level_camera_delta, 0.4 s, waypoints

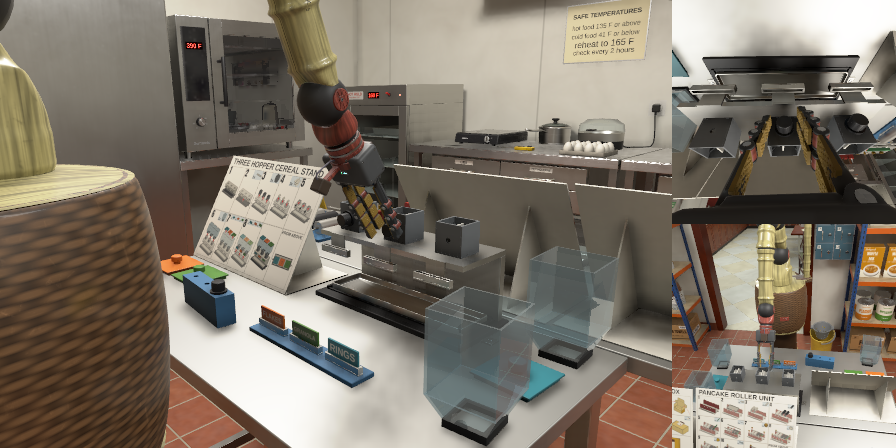R 84 246 962, 38 84 38, -70 0 71, 42. Base. Camera 435, 0 24 97, 100 2 0

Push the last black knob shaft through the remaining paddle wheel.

R468474479499505501500 B500500500
